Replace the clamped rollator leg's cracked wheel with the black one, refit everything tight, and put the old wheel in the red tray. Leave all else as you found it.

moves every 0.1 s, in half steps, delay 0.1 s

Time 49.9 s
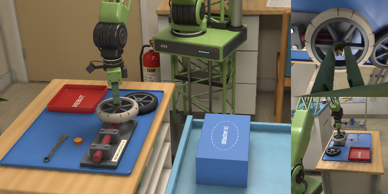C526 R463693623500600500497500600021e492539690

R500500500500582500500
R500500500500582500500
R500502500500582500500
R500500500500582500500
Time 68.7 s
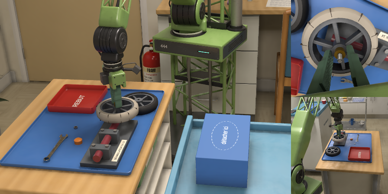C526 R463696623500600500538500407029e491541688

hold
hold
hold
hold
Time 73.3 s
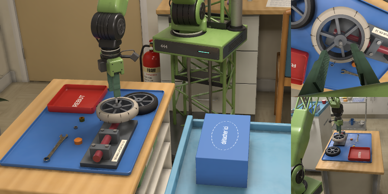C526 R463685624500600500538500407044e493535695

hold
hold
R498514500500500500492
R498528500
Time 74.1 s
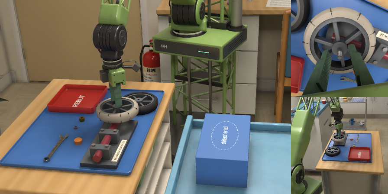C526 R463695623500600500538500407036e491540690

R500510500
R500502500
hold
R500498500500500500464
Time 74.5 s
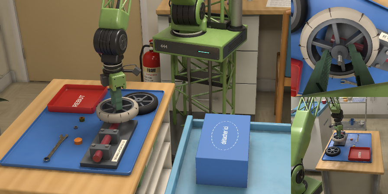C526 R463697623500600500538500407036e490542688

R500500500
hold
hold
hold
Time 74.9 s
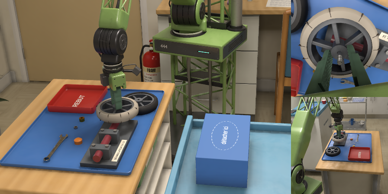C526 R463697623500600500538500407031e490542688

hold
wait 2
R500488500
R500472500
R500448500
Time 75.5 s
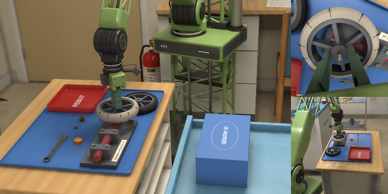C526 R463697623500600500538500407031e491541688

R500432500
R500428500
R498434502
R487450515
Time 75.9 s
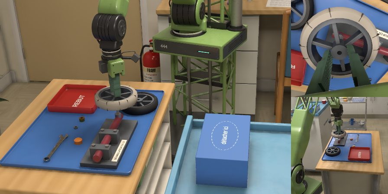C526 R463684623500600500538500407031e493535695

R473468535
R456496559
R443514576
R435526586
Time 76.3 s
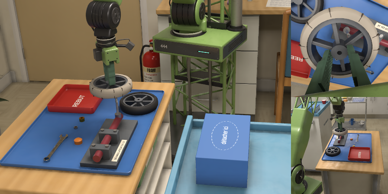C526 R458677631500600500538500407031e492529702

R435534586
R437538584
R437540584
R437542584
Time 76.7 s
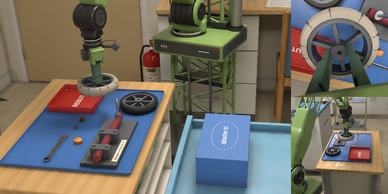C526 R442685651500600500538500407031e478529710

R437544584
R437544584
R438542582
R446538572
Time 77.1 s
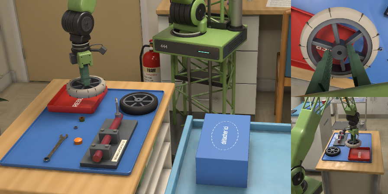C526 R430694668500600500538500407031e468532714

R458532559
R472522539
R483512522
R492504510
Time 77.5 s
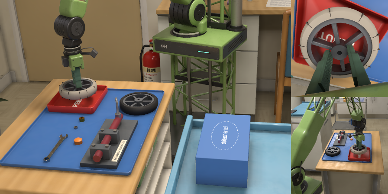C526 R420701680500600500538500407031e457535718

R497500505
hold
hold
R500510500
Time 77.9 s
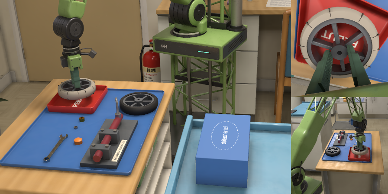C526 R419702682500600500538500407031e456535719

R500522500
R500534500
R500538500
R500532500
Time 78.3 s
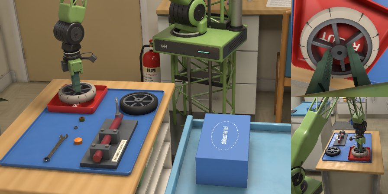C526 R419707682500600500538500407031e454538717

R500520500
R502506500
R502502500500500500510
R500500500500500500506
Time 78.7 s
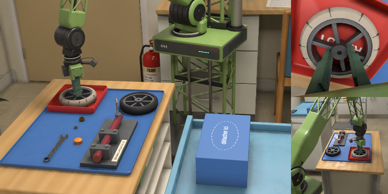C526 R419711682500600500538500407031e452542714

hold
R500498500
hold
hold
R500484500
